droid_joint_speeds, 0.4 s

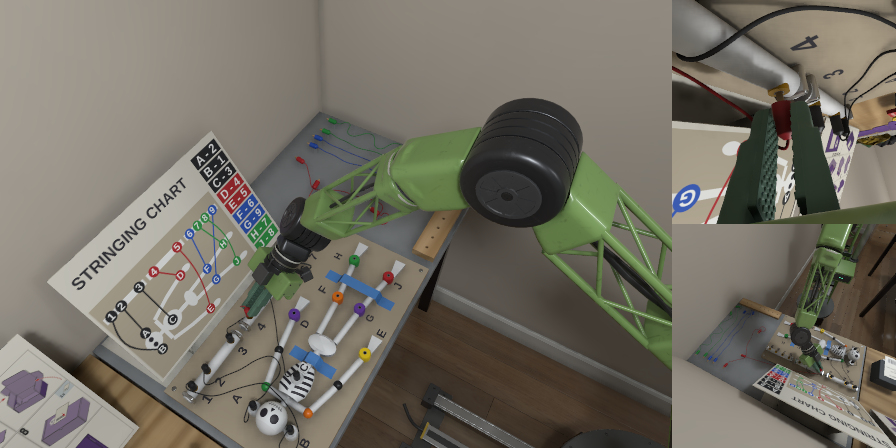R joints 1 53 88 72 44 56, 1033 150 54, 29 66 -69, -92 40 0, 12. Torso joints 548. Base. Camera 647 474 979, 28 -54 -80, -89 -46 0

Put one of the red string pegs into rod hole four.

[0.00, 0.04, 0.00, 0.04, -0.01, -0.05, 1.00, -0.001, 0.000, 0.000, 0.000]
